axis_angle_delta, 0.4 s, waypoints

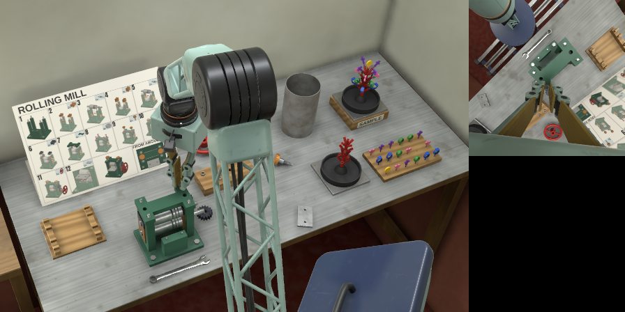R -81 -623 192, 0 0 -100, 61 -79 0, 12. Base. Camera 411 469 1611, -34 -58 -74, -88 47 4

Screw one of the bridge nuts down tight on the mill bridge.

position: 0.0 0.0 -0.9; gripper: 0.0
base: 0.0 0.0 0.0
